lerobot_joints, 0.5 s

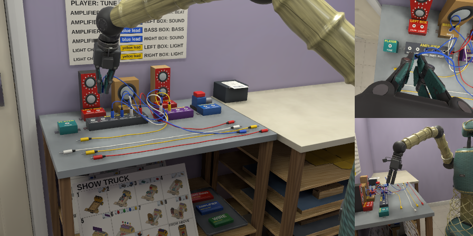R joints 134 -11 -4 64 1 -52 48, 1002 -143 171, 31 -13 -94, -65 -76 -11, 11. Torso joints 526. Base. Camera 131 739 503, 51 -79 -34, -83 -55 3
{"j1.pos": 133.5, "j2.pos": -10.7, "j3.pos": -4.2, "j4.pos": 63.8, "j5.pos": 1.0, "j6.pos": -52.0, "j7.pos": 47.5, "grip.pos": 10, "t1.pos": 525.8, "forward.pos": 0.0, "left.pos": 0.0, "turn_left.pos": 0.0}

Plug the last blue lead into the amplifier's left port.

{"j1.pos": 129.8, "j2.pos": -14.2, "j3.pos": -8.1, "j4.pos": 65.5, "j5.pos": -5.3, "j6.pos": -43.6, "j7.pos": 43.3, "grip.pos": 0, "t1.pos": 525.8, "forward.pos": 0.0, "left.pos": 0.0, "turn_left.pos": 0.0}
